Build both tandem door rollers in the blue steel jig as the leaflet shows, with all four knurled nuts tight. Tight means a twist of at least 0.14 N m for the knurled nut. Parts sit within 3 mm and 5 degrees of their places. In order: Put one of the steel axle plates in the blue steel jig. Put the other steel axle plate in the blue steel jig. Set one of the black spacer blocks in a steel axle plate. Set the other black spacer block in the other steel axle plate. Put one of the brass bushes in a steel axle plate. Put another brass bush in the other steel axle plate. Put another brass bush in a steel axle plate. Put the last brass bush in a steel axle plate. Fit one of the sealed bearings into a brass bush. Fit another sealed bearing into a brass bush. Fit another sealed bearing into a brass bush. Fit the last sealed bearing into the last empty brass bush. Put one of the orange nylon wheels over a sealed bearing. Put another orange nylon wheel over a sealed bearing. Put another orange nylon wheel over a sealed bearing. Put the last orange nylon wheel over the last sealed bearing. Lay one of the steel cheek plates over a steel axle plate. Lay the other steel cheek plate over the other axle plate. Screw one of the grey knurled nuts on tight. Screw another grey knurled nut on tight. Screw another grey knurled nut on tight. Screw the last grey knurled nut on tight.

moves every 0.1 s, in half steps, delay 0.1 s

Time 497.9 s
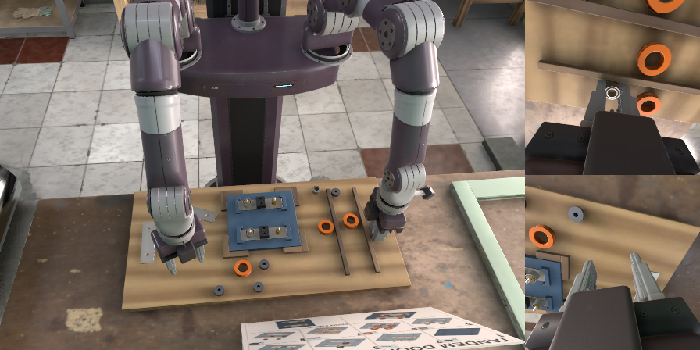C551 R466704351500600500412500453052e460595398 L575716377500600500492500600021e566597409

L454432502506500499500
L426454501510500500500
L405482501512500503500
L397496501514500503500
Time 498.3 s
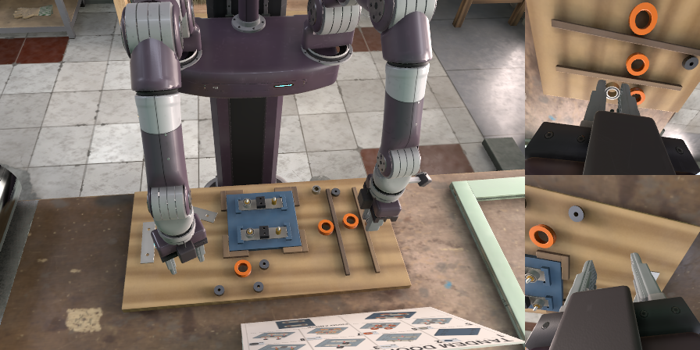C551 R466704352500600500412500453052e460595398 L566704377500600503492497600021e559588412

L397498501514500503500
L397498501512500503500
L397500503512500503500
L397500501514500503500
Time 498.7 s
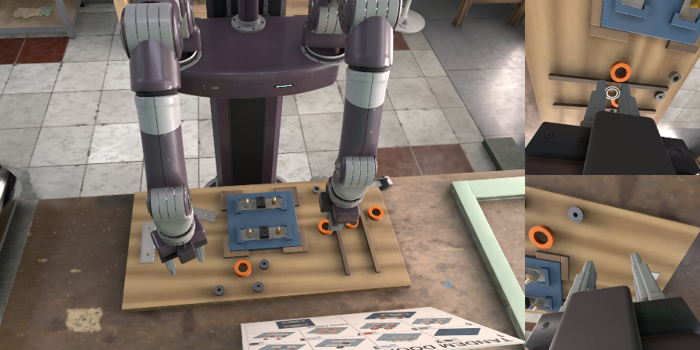C551 R466704351500600500412500453052e460595398 L544703377500599513492487599021e545589409

L399500501514500503500
L409500502512500503500
L426504501508500502500
L451514501
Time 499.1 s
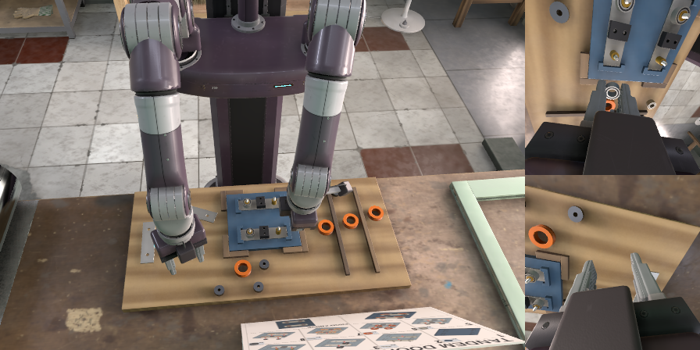C551 R466704351500600500412500453052e460595398 L523704377499598522492478597021e533594407

L475524502
L491518502
L498506501
hold
